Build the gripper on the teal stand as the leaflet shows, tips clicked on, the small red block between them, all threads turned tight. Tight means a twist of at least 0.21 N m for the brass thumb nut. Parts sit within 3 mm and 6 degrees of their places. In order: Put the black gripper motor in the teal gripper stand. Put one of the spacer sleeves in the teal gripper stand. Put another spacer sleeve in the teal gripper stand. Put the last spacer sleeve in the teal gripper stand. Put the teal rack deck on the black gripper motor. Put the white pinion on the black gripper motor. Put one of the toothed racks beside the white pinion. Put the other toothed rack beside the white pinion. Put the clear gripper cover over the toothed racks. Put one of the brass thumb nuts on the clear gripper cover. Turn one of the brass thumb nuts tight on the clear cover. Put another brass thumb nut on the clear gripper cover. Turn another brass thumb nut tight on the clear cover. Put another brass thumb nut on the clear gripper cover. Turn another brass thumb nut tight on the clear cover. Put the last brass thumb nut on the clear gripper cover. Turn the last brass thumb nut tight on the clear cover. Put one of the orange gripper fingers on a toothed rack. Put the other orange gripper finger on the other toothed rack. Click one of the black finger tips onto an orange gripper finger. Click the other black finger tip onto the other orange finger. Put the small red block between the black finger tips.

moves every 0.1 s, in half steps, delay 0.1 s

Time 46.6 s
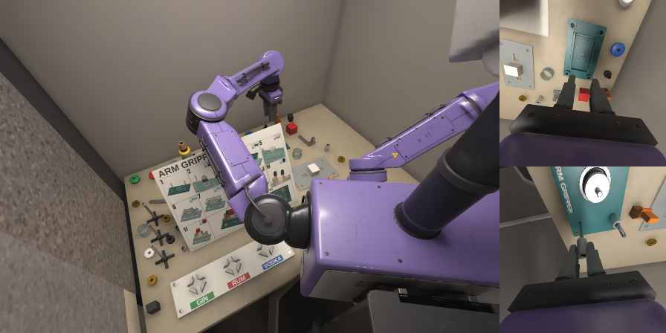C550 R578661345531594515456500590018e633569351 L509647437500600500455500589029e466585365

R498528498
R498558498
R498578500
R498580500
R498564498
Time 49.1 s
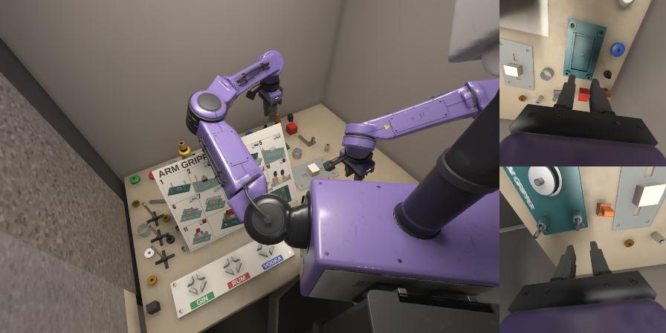C550 R576660369521597510456501590029e640572351 L509647437500600500455500589029e466585365

R487526631495500516500
R489528634495500516500
R487528633495500516500
R487528633495500516500
R487528631495500514500
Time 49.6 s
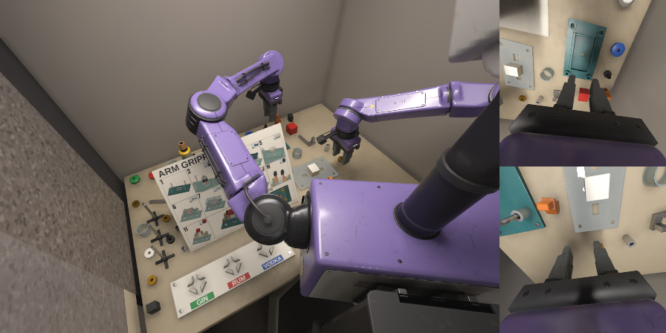C550 R573666397511599504456501590040e638582357 L509647437500600500455500589029e466585365

R488526627497500514500
R489526617497500514500
R490524598497500512500
R492526570
R495522542500500506500
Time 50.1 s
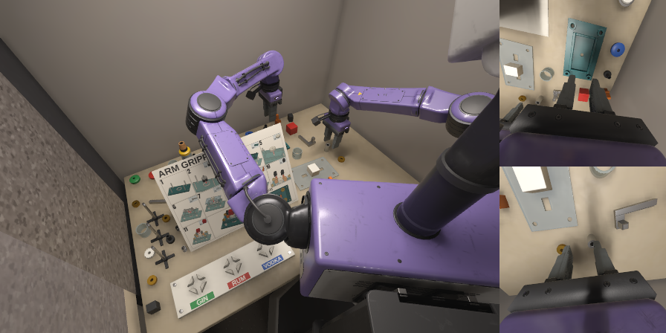C550 R571671422502600500456501590040e628595363 L509647437500600500455500589029e466585365

R496514520
hold
R498502502
hold
hold
hold
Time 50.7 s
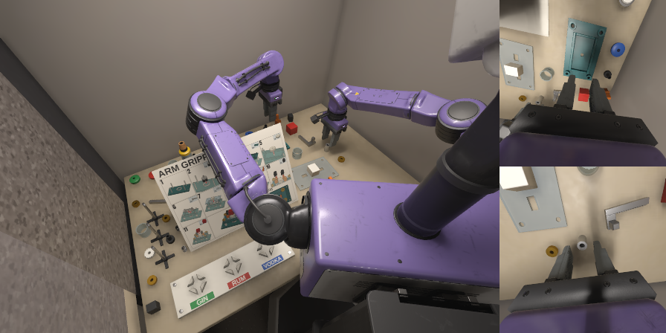C550 R570674426500600500456500590040e624600364 L509647437501600500455500589029e466585365

R500516498
R500532496
R500546496
R500546498
R500540500
R500532500
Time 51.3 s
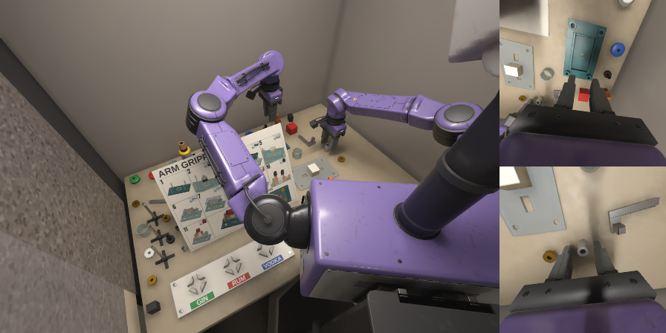C550 R570680425500600499456500590040e624603364 L509647437500600500455500589029e466585365

hold
hold
hold
R500500500500500500460
hold
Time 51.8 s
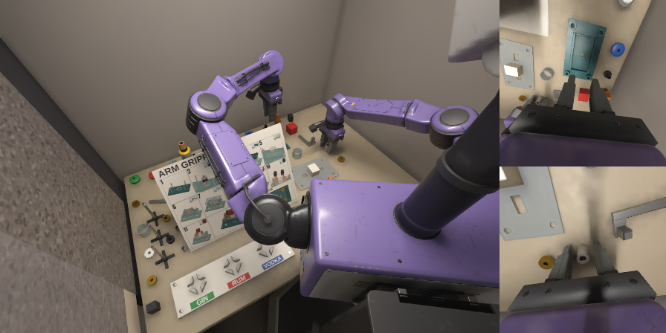C550 R570684425500600499456500590040e623606364 L509647437501600500455500589029e466585365

R500500500
hold
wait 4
R495476482
R491452459
R482438424
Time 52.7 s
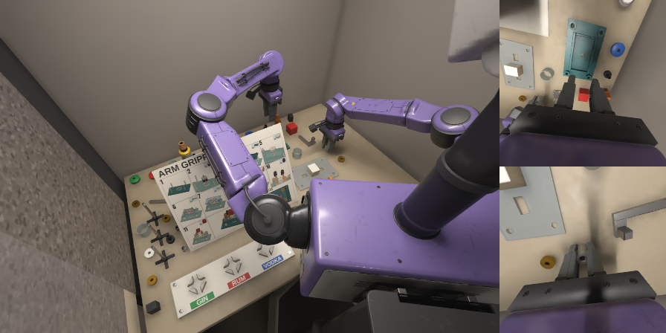C550 R570683424500600500456500590019e623605364 L509647437501600500455500589029e466585365

R474440396
R468444377
R466448369e538436479
R466448369
R467450367
